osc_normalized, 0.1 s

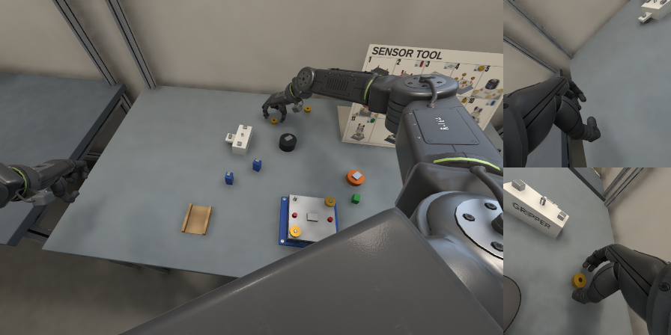R 615 -328 28, 0 0 -100, 77 64 -1, 45, tips 13 11 105, 20 68 106, 5 69 105, -9 34 55, -18 33 50. L 491 256 132, 0 0 -100, -92 40 0, 20, tips 14 -17 90, 14 -62 92, 5 -36 62, -8 -34 55, -18 -32 50. Base. Head -23 57. Camera 118 -27 582, 50 -21 -84, -39 -92 0

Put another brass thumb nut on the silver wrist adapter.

[-0.002, 0.002, -0.021, 0.000, 0.000, 0.000, -0.07, 0.000, 0.024, -0.003, 0.000, -0.008, -0.003, 0.000, -0.008, -0.003, 0.000, 0.000, 0.000, 0.000, 0.000, 0.000, 0.000, 0.000, 0.000, 0.000, 0.000, 0.000, 0.50, 0.000, 0.000, 0.000, 0.000, 0.000, 0.000, 0.000, 0.000, 0.000, 0.000, 0.000, 0.000, 0.000, 0.000, 0.000, 0.000, 0.000, 0.000, 0.000, 0.000]
